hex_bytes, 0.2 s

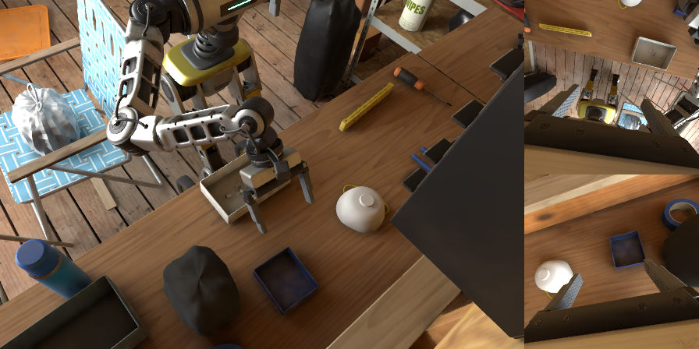R 88 677 329, 35 80 -49, -82 0 -58, 110. L 96 436 677, 0 100 0, -78 0 -63, 110. Camera 1733, 5 85 52, 100 -6 0

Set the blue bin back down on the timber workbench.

done
